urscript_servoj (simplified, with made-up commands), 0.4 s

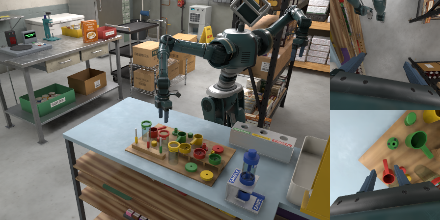R joints 75 138 -106 101 98 -62 61, 28 -636 106, 1 1 -100, 98 -21 1, 50. L joints -15 124 40 129 -51 84 -126, 304 246 351, 0 0 -100, -1 100 0, 110. Torso joints 484. Base. Camera 1022 -1518 861, -66 59 -47, 66 75 1
right: servoj([1.3033, 2.4170, -1.8523, 1.7669, 1.7078, -1.0830, 1.0654])
right: rq_move(138)
left: servoj([-0.2541, 2.1698, 0.6933, 2.2482, -0.8948, 1.4731, -2.2006])
left: rq_move(0)
set_torso([0.484])
set_base([0.000, 0.000, 0.0000])

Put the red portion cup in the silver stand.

right: servoj([1.3138, 2.3920, -1.8930, 1.7552, 1.6865, -1.0480, 1.0942])
right: rq_move(150)
left: servoj([-0.2542, 2.1709, 0.6936, 2.2479, -0.8945, 1.4730, -2.2003])
